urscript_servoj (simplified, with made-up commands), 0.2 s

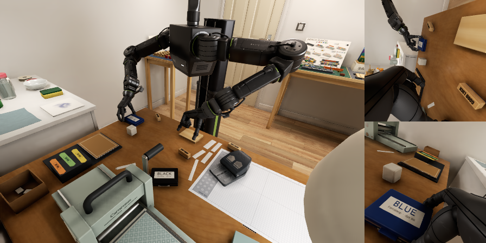R joints 62 37 -101 110 25 -36 79, 431 12 15, -12 34 -93, 88 48 6, 76, tips 13 -6 105, 20 82 106, 5 85 106, -8 34 56, -18 33 50. L joints 84 132 -116 134 118 -28 -112, 267 403 122, 54 20 -82, -35 94 0, 48, tips 13 2 105, 12 -81 105, 5 -37 63, -8 -34 55, -18 -33 50. Torso joints 686. Base. Camera 533 894 520, -38 -76 -53, -90 43 4
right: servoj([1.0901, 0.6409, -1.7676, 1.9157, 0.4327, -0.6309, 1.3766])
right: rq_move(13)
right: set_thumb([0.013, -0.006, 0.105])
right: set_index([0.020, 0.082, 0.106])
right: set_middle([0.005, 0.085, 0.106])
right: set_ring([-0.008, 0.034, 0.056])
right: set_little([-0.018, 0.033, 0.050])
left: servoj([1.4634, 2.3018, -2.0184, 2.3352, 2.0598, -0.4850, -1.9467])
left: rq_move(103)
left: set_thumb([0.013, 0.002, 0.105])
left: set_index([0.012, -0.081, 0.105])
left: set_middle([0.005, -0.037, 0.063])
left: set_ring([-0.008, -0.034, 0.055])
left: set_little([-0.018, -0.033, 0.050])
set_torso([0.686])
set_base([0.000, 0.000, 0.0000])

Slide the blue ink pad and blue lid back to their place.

right: rq_move(73)
right: set_thumb([0.013, 0.005, 0.105])
right: set_index([0.020, 0.076, 0.106])
right: set_middle([0.005, 0.074, 0.106])
right: set_ring([-0.008, 0.034, 0.055])
right: set_little([-0.018, 0.032, 0.050])
left: rq_move(105)
left: set_index([0.012, -0.080, 0.105])
left: set_ring([-0.008, -0.034, 0.056])
